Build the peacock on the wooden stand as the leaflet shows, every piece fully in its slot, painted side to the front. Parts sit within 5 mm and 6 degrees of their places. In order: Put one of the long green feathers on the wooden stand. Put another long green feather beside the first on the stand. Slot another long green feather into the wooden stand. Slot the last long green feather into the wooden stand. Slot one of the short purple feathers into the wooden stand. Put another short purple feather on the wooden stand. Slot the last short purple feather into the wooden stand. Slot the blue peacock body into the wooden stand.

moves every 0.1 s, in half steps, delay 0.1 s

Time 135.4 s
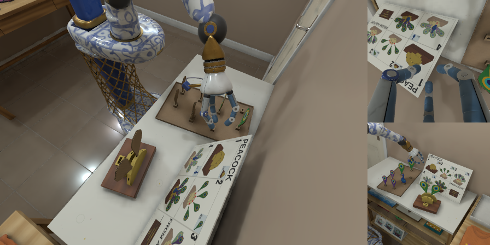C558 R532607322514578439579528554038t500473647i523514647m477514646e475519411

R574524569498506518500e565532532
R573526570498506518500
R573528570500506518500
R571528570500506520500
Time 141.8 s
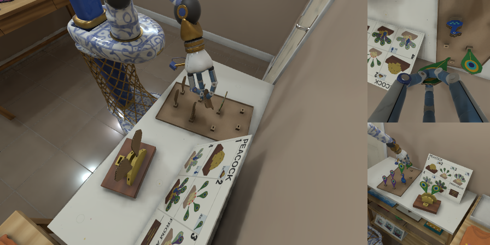C558 R520608346529585456579505561000t500495645i506503645m492506646e456505419

hold
B500496500
B500489500
B500481500
B500474500
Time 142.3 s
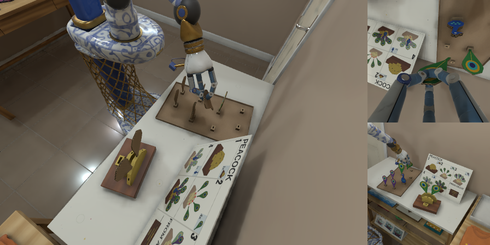C558 R518608343528585456579506561000t500495645i506503645m492506646e454505415

B501468500
B501461500
B500455500
B500451500
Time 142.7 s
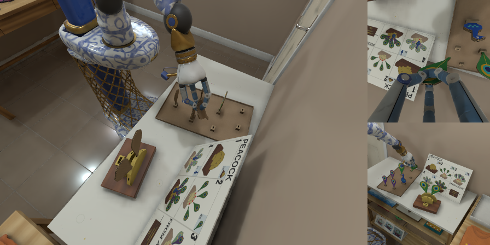C558 R513608332528585455579506561000t500495645i506503645m492506646e449505404

B501448500
B501446500
B501444500
B501444500
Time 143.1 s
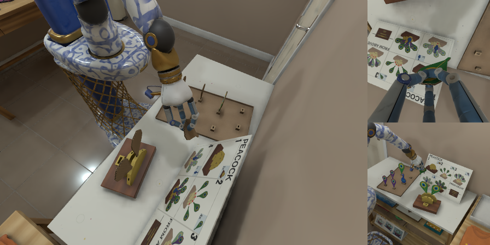C558 R500608309528585456579505561000t500495645i506503645m492506646e435505379

B501445500
B500448500
B500451500
B501455500
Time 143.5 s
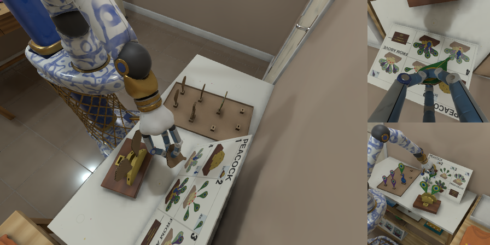C558 R490608290529585456579505561000t500495645i506503645m492506646e427505363

B501461501
B500467500
R500498502 B500473500
B500481500
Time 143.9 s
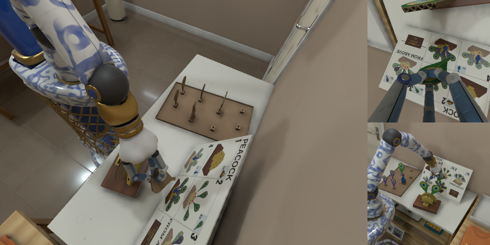C558 R482608275529585456579505561000t500495645i506503645m492506646e418505348

B500489500
hold
hold
R495502497504500501500
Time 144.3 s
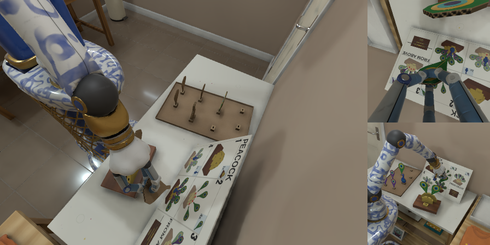C558 R479608270529585456579505561000t500495645i506503645m492506646e416505343

R487506493508500502500
R477512485516498503500
R467518481523498505500
R456522475529498506500
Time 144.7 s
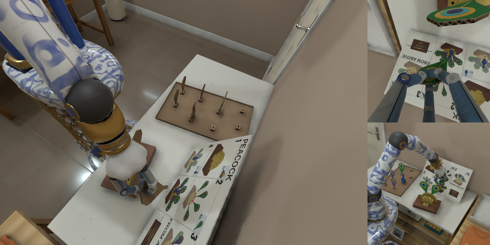C558 R477609269527588461578503562000t500495645i506503645m492506646e412507338

R453524472533496507500
R451524471535496507500
R449526471535496507500
R451528471535496507500m537476461
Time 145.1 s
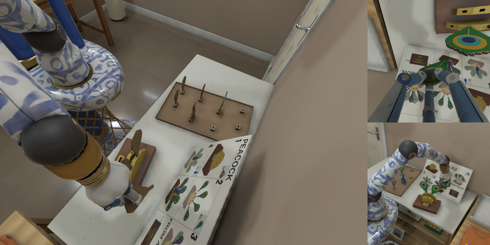C558 R465615263522597487577491563000t500495645i506503645m492506646e403517321

R450528473533498509500
R449526471533498509500
R450522473533496509500
R457520479527496508500
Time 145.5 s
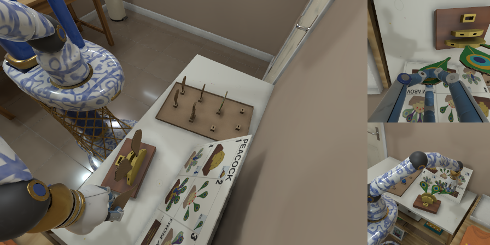C558 R455620258516598510577481561000t500495645i506503645m492506646e401527312

R468514485520498504500
R481508494512500502500
R490504498505500503500
hold
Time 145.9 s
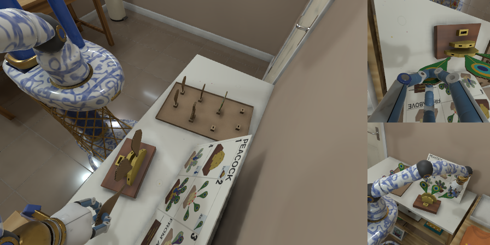C558 R448624255512596526577474559000t500495645i506503645m492506646e401538304

R500500500
hold
hold
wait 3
R502504509502502500500
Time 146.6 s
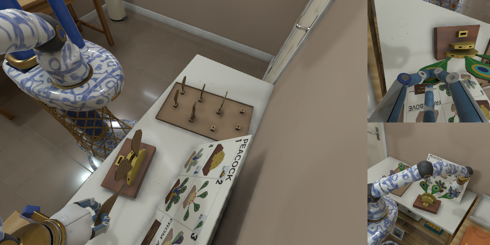C558 R448624255512596526577474559000t500495645i506503645m492506646e401538304

R505510515502504502500
R507512518
R505508515500504502500
R502504509
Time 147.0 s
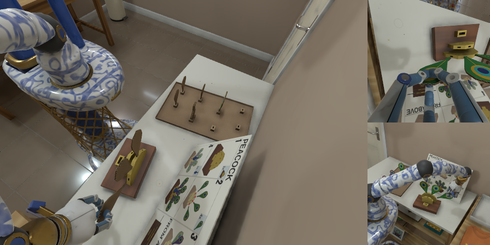C558 R449625258511596527578475557000t500495645i506503645m492506646e401537305

hold
hold
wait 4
R501502504
R502506509
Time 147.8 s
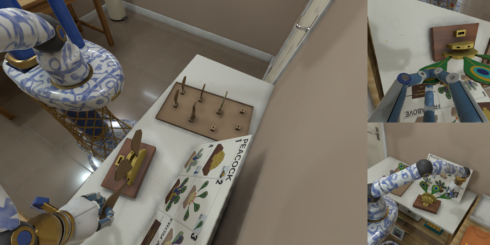C558 R449626259511596527579475556000t500495645i506503645m492506646e402536305

R502506511
R502504509
R503502505
R502502502
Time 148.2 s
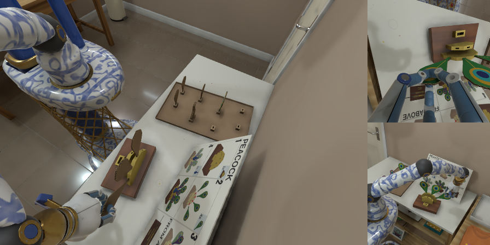C558 R449627261511596527579475556000t500495645i506503645m492506646e401535306

R500500502
hold
hold
hold
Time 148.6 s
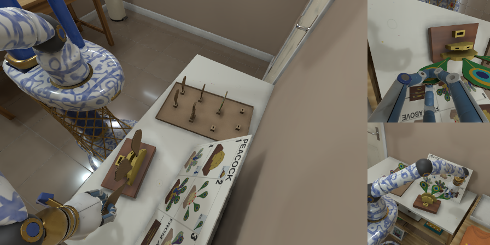C558 R450628261511596527579475556000t500495645i506503645m492506646e401535306

R501504504
R504506509
R503506513
R503508513
R504508511
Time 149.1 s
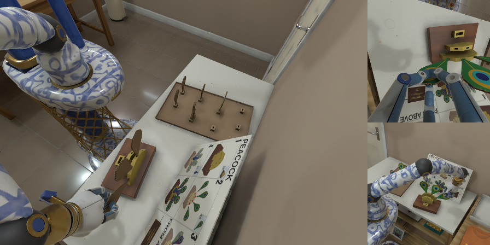C558 R450629263511596527579475556000t500495645i506503645m492506646e401534306

R504506509
R503504507
R501502506
hold
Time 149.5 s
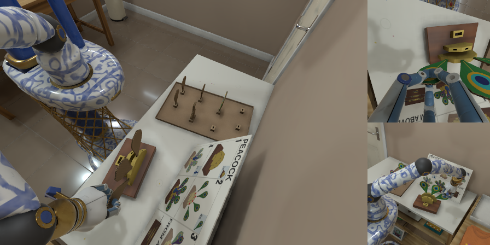C558 R451630265511596527579475556000t500495645i506503645m492506646e402534307

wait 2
Rt500517489i479488484m522486484
Rt500501500i499500500m501500500
Rt500499500i501500500m499500500
Rt500499500i501501500m499501500
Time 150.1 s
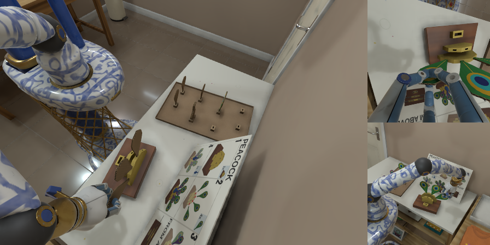C558 R451630265511596527579475556001t500494646i507503646m490507647e401534307

Rt500499499i501501499
Rt500498499i501501499m499501499
Rt500491500i507504500m494504499
Rt500484501i512507501m487507499
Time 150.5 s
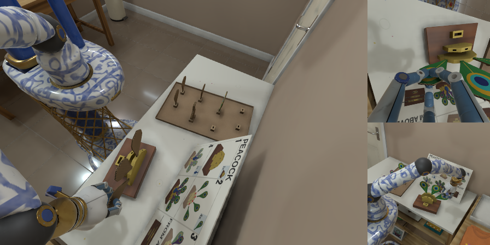C558 R451630265511596527579475556008t500489646i510505645m487508647e402534307

R500500500t500483501i513508501m487506500
Rt500489500m493503500
Ri505504500
Rt500499500
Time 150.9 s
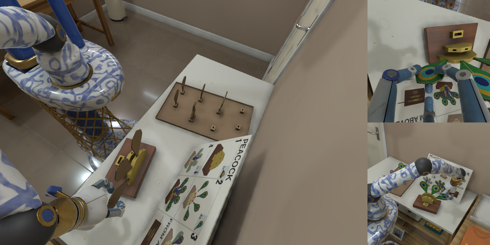C558 R451630265511596527579475556036t500473646i522512646m476514646e402534307

R500500500
hold
R500496500
R498490498
R499478494
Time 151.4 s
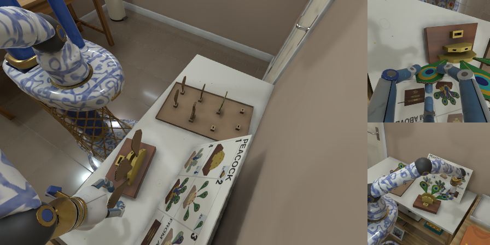C558 R451629265511596527579475556038t500473647i523514646m476514646e401533307

R500464490
R510454490496500497500
R526448491493502492500
R549452500490502488500
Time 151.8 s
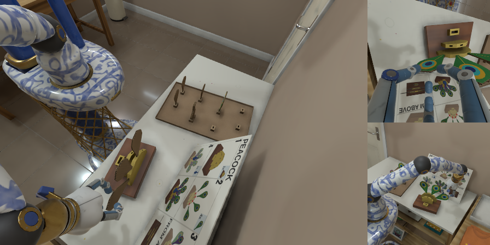C558 R452622263513596525579475556038t500473647i523514646m476514646e401531308

R569460510485502483500
R581470525482504480500
R584478540480504479500
R583486552478504479500
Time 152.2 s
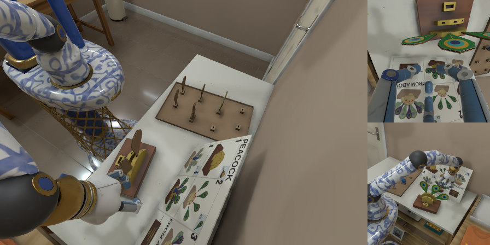C558 R471613268527596511576472558038t500473647i523514646m476514646e403522316

R583492562478504477500
R582496566480504477500
R580496566480504477500
R580496568482504478500
